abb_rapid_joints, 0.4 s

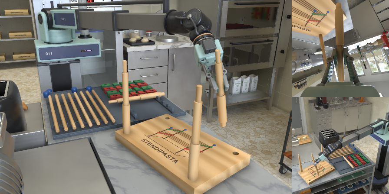R joints -20 92 252 252 -29 -51 -123, 1127 299 205, 75 -13 -65, 35 91 23, 16. Torso joints 701. Base. Camera 1680 -160 437, -86 37 -36, 40 92 0
MoveAbsJ [-19.9,92.5,252.2,252.2,-29.0,-50.7,-122.8], vmax, fine, tool0;
g_MoveTo 16.3;
Set_torso [701.3];
Set_base [0.0,0.0,0.0];

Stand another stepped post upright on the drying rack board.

MoveAbsJ [-21.0,90.0,280.7,280.7,-44.9,-45.7,-123.7], vmax, fine, tool0;
g_MoveTo 0.2;
Set_base [0.0,-0.2,0.0];
